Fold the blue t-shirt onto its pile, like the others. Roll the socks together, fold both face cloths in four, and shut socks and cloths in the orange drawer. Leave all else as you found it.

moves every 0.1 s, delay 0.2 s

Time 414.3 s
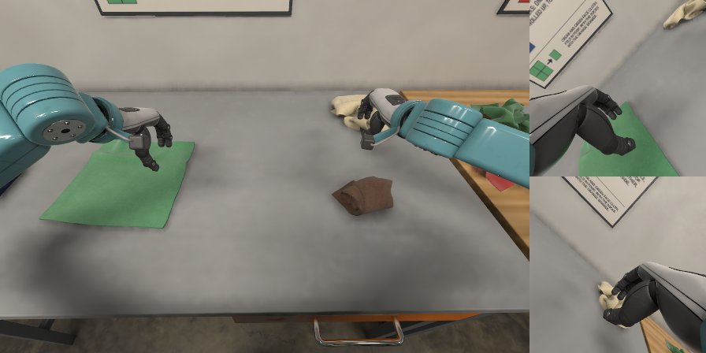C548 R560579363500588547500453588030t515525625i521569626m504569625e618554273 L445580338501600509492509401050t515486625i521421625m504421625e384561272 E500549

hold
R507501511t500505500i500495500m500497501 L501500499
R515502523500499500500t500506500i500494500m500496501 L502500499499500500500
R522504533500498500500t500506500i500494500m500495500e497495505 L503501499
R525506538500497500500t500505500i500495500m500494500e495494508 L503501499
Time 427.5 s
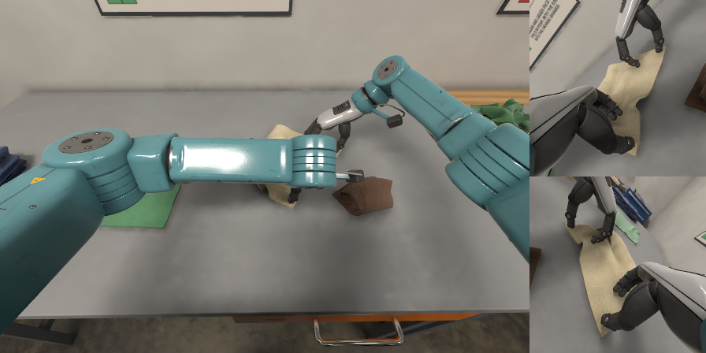C548 R542603368497600501400497509046t515516624i521577626m504577626e577552300 L513603332500600502525502403046t515484624i521423625m504423625e447554301 E500549

hold
L500504500t499500500
hold
Lm500500501
hold
Rt500503501i500497500m500497500 Lt500498500i500502500m500502501
Rt500505500i500495500m500495500 Lt500495500i500505500m500505500
Ri500494500m500494500
Rt500505500i500494500m500494500 Li500505500m500505500
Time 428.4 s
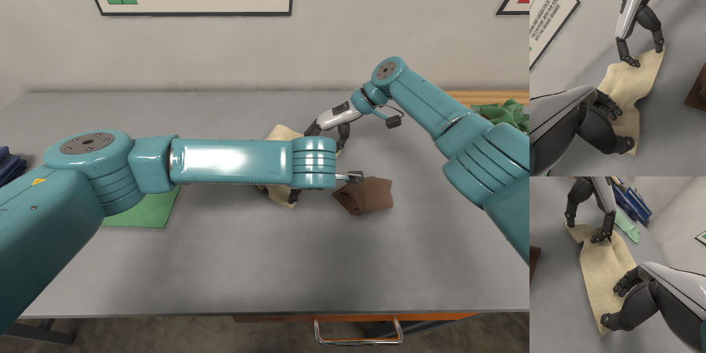C548 R541603368497600501400497509046t515516624i521576626m504577626e576552300 L513603332500600502525502403045t515484624i521423625m504423625e447554301 E500549

Rt500505500i500494500m500494500 Lt500496500i500505500m500505500
Rt500505500i500494500m500494500 Lt500496500i500505500
Rt500506500i500494500m500494500 Lt500496500i500505500m500505500
Rt500506500i500494500m500494500 Lt500495500i500505500m500505500
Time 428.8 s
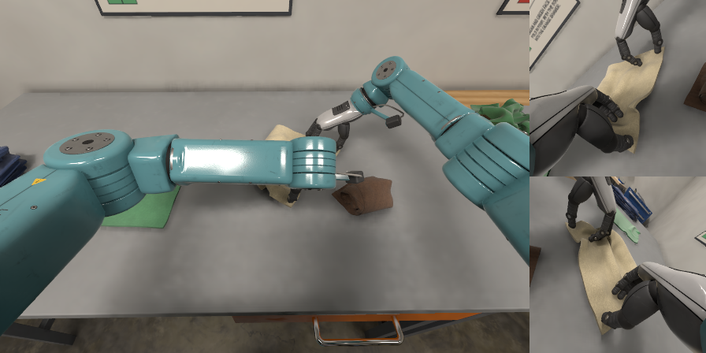C548 R541603368498600501400497509034t515519625i521568626m504569626e576552300 L513603332500600502525502403035t515480624i521431625m504428625e447554301 E500549

Rt500506500i500493500m500494500 Lt500495500i500505500
Rt500507499i500493499m500494499 Lt500495500i500505500m500505500
Rt500507499i500492499m500493499 Lt500495500i500505500m500505500
Rt500507499i500492499m500494499 Lt501495500i500506500m500505500
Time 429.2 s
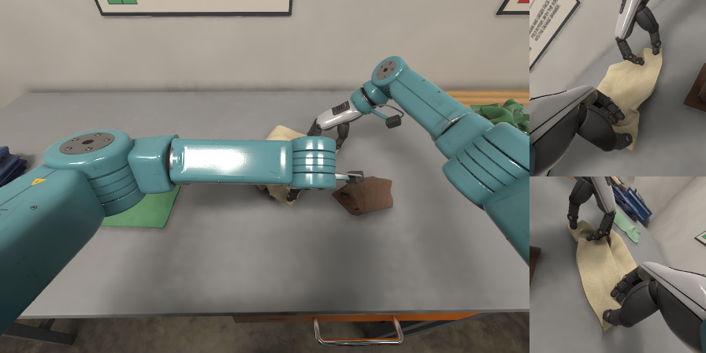C548 R541603368497600501400497509024t515524625i521562626m504563626e576552300 L514603332500600502525502403027t515476625i521436625m504432625e447554301 E500549

Rt500505500m500495500 Lt501494500i500506500m499500500
Rt500504500i500492499m500495500 Lt500494500i500506500m500499500
Rt500505500i500492499m500494500 Lt500495500i500507500
Rt500506500i499492499m500494499 Lt500494500i500508499
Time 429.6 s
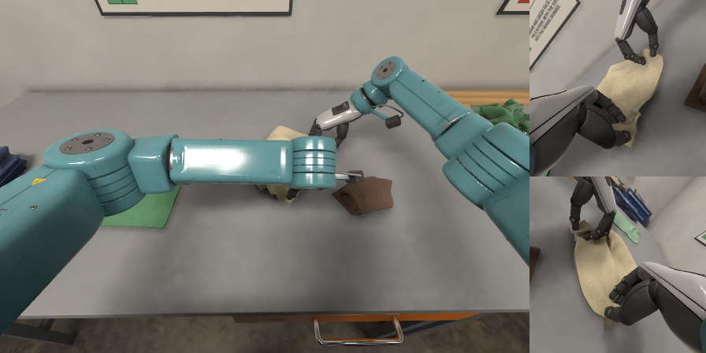C548 R541603368497600501400497509013t515529624i522558626m504557626e576552300 L514603333500600503525502403019t515471625i521441626m504434625e447554301 E500549

Rt500505500i499492498m500494499 Lt500494500i500505499
Rt500506500m500494499 Lt501493499
Rm500494499 Lt501493499
Rt501517494i499488495m500494497 Lt501493499
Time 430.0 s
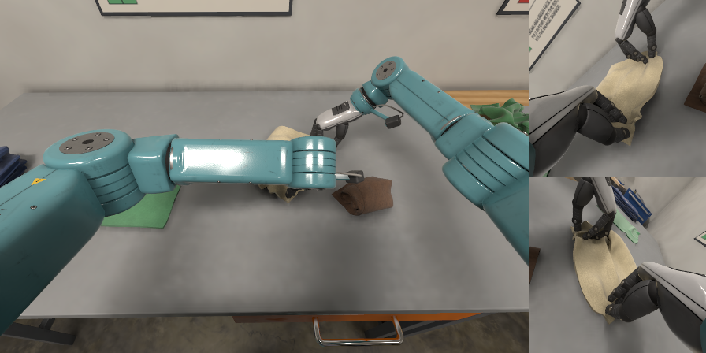C548 R541603368497600501400497509004t515533625i521551626m504552626e576552300 L514603333500600503525503403012t514466625i522444627m505433625e447554301 E500549

Rt503532486i497478490m501489494
Rt505542478i496472484m501486491 Lt501498499i499506498
R501504500 Lt503483494i498516494m500506498
Lt505470486i497525489m500511496
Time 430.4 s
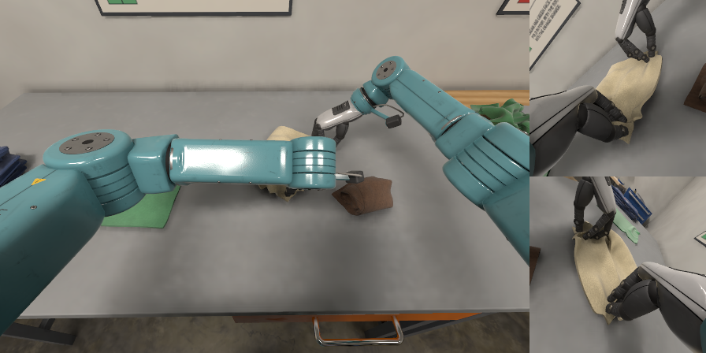C548 R541603368497600501400497509000t516535625i522549625m504549625e576552300 L514603332500600503525503403009t514462625i522443627m504433625e447554301 E500549

Lt506461478i497531484m500513495
hold
hold
hold
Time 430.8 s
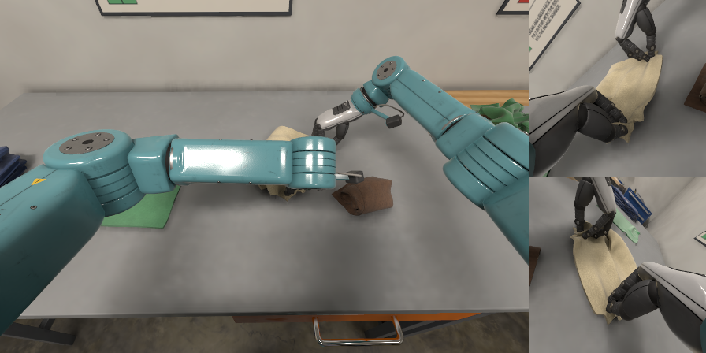C548 R541603368497600501400497509000t516536625i521548625m505550626e576552300 L514603333500600503525503403003t514460624i521446626m504440623e447554301 E500549

R500500500499501500500 L499500499
R499496499 L498496498500501501500
R498490498500502500500 L497490498500502501500
R497485496500503501500 L496485498500503501500e494488502
R496483496500504501500 L496483498500503500500
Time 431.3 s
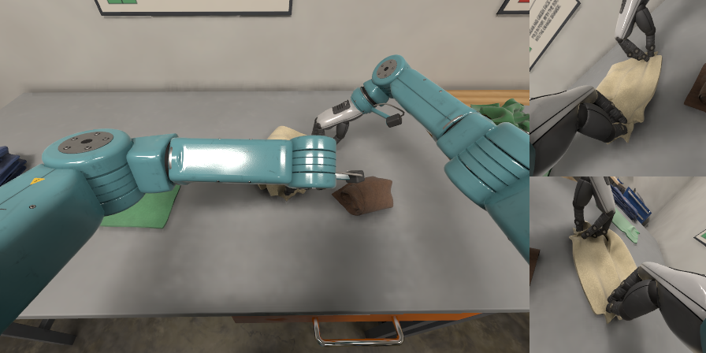C548 R541602368497600500401497510000t516536625i521548625m505550626e579552299 L513602332499600503524503403002t514460624i521445626m504440623e446553301 E500549

R496484497 L496483499500503500500
R498487498500502500500 L497487499500503500500
R498491498500502500500 L498491500
R499496499
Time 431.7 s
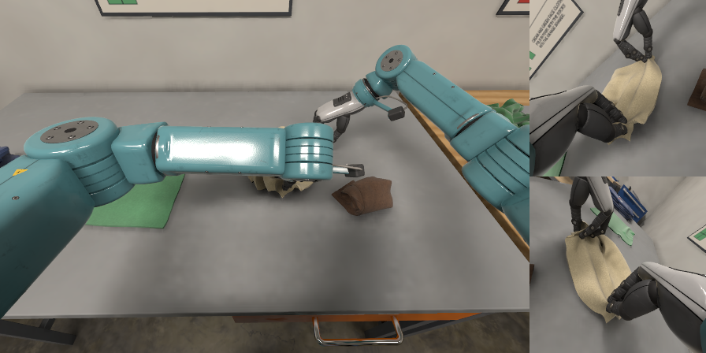C548 R540595367497600501401497514000t516536625i521548625m505550626e583551298 L511595331499600503520503402002t514460624i521445626m504440623e443549302 E500549

R500499500 L500499500
hold
hold
R498494497500503501500 L494494500500504500500
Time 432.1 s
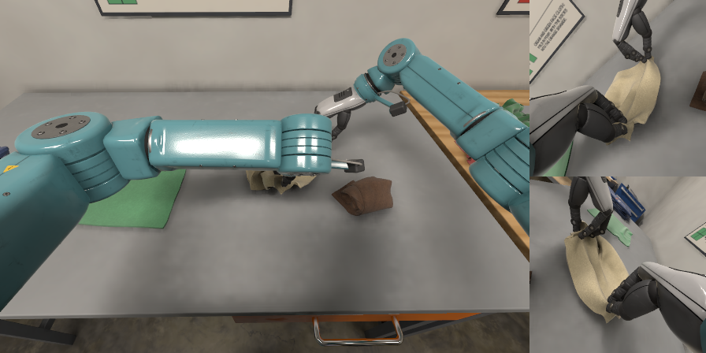C548 R539593366497600501401497516000t516536625i521548625m505550626e584551298 L511594331499600503519503402002t514460624i521445626m504440623e443549302 E500549

R496488495500506500500 L488488501500508500500
R494483492500509500500 L481483502500511500500
R491481489500512500500e522495492 L477481503499514500500
R490481487500513500500 L475480502499515500500t506463479
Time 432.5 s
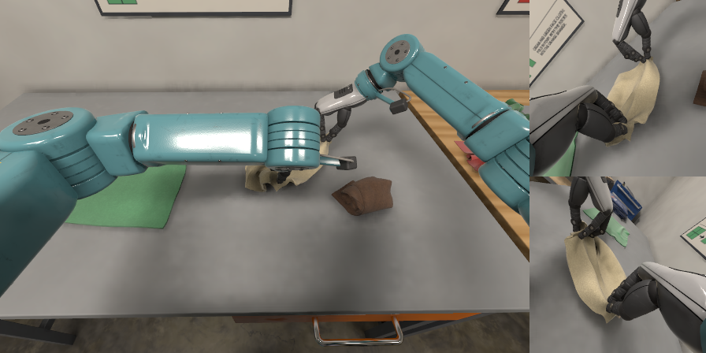C548 R538590365497600501402497522000t516536625i521548625m505550626e587551297 L508590331500600503511503401002t514460624i521445627m504440623e439547302 E500549

R488482485500513500500 L475482500500515500500
R487485483500513501500 L474485500500515500500e461489492
R486487481500513501500 L473487499500515500500
R485488480500513501500 L473487498500515500500i497531484
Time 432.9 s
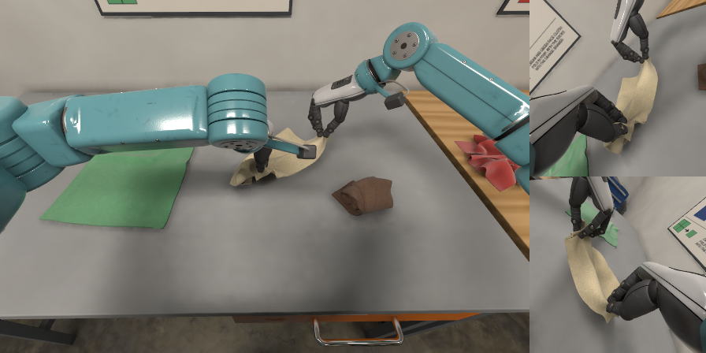C548 R534582359498600502408497540000t515536625i521548625m505550626e595549293 L497582332500600503490503401002t515460624i521445627m504441623e423543300 E500549

R484488479499513501500 L474488497500515500500
R485489477499513500500 L475490497499515500500
R486491477499514500500 L477491497499515500500
R486492476500513500500 L480492496499515500500
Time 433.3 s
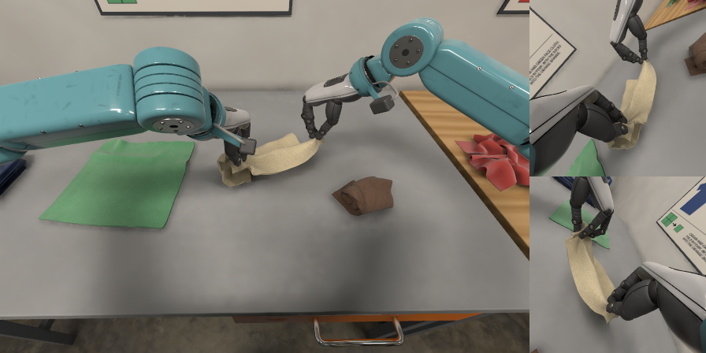C548 R527576349497600503419496558000t515536625i521548625m505550626e601546290 L485576331501600503465504406002t515460624i521446627m504441623e404540293 E500549

R487492475500513500500e503491499 L482493495500515500500
R489493474499513500500 L483494494500515500500t505462479
R489494473499512500500 L484494493500515500500
R489495472499512500500 L486495492500515500500
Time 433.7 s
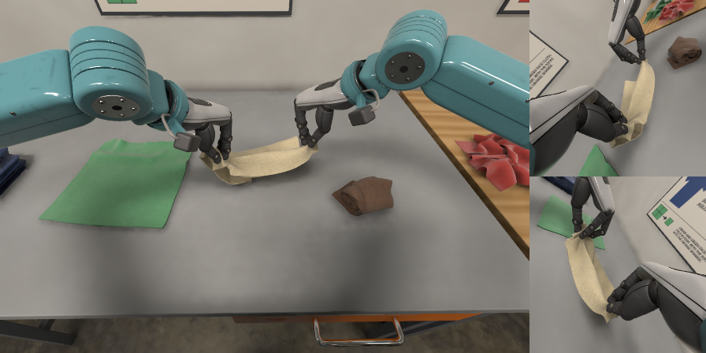C548 R521573338498600503432496573000t515536625i521548625m505550626e603543290 L477573329502600503445504416002t515460624i521445627m504441623e393539286 E500549

R490496472500512500500 L488495492499515500500
R492497477500510500500 L491497493499512501500
R495498483499507500500 L494498495500508501500
R497499491 L497499497500504500500
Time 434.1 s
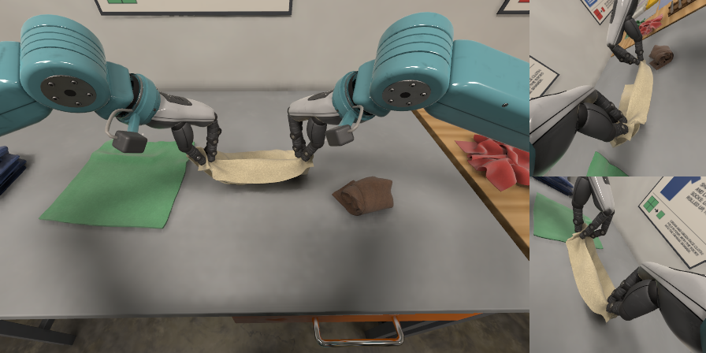C548 R517571327498600504445496583000t515536625i521548625m505550626e601542291 L472571325502600502429503429002t516460624i521445627m504441623e387539281 E500549

R499499497500501500500
R500500500
hold
hold
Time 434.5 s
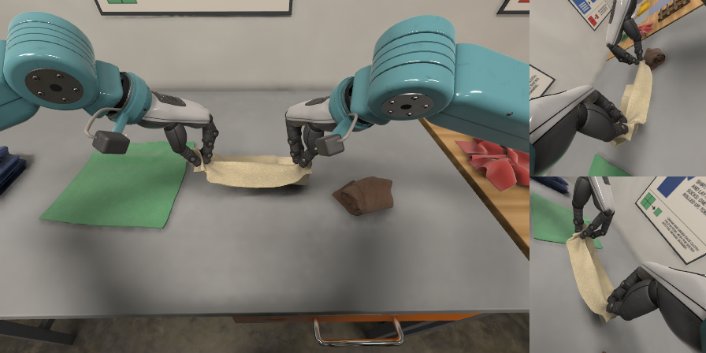C548 R516570325498600503447496585000t515536625i521548625m505550626e600542291 L471571324502600502427503432002t516460624i521445627m504441623e386540280 E500549

hold
R500498500 L500498500
R500493499e498499498 L500493500e502498499
R500486499e496497496 L500486499e503496498
R500480499501500500500e495493495 L500480499501500500500e505492497
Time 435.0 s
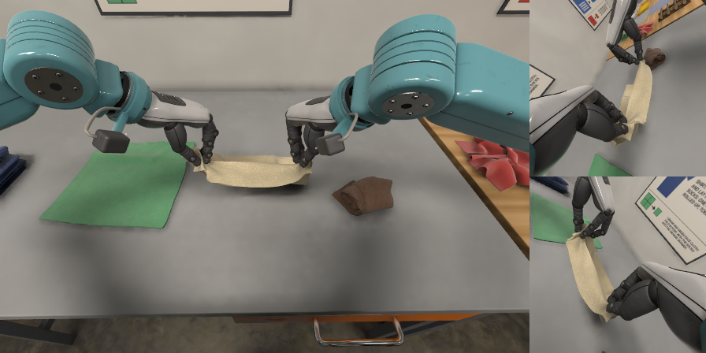C549 R516570325498600503447497585000t515536625i521548625m505550626e600542291 L471570325502600502427503432002t516460624i521445627m504441623e387540280 E500549

R500475499e494490495 L500476499e506490497
R500474500e494486495 L500474500e506486497
R500477500e495485495 L500477500e505485497
R500480500e496485495 L500479500e505486497
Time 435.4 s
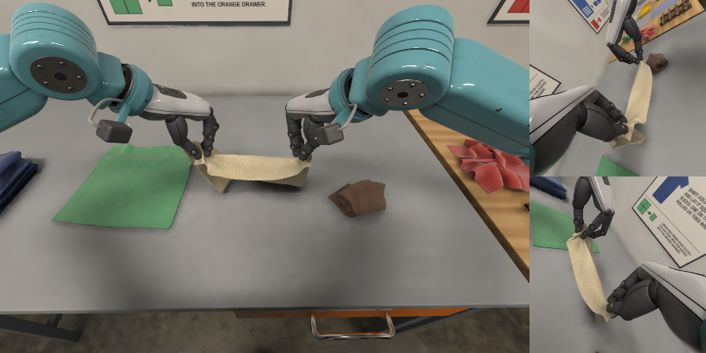C548 R516568329498600504447496585000t515536625i521548625m505550626e598546293 L471569329502600503427504432002t516460624i521445627m504441623e389544283 E500549

R500481500e496485495 L500481500e504486496
R500481500e496485494 L501481500e504485496
R500479500e496484494 L500479500e504484496
R500479500e496483494 L500479500e504484496
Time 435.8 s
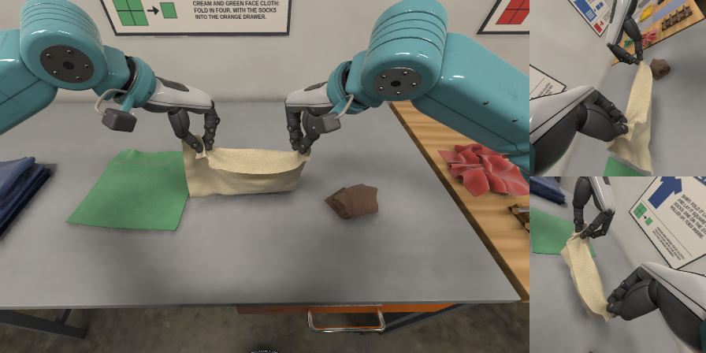C548 R516569332498600504447496585000t515536625i521548625m505550626e596549295 L471569332502600503427504432002t516460624i521445627m504441623e391547285 E500549

R500480500e496483495 L500480500e504484496
R500481501e496485495 L500481500e504485497
R500481501e495486496 L500482501e505486497
R500482500e495487495 L500482501e505487497
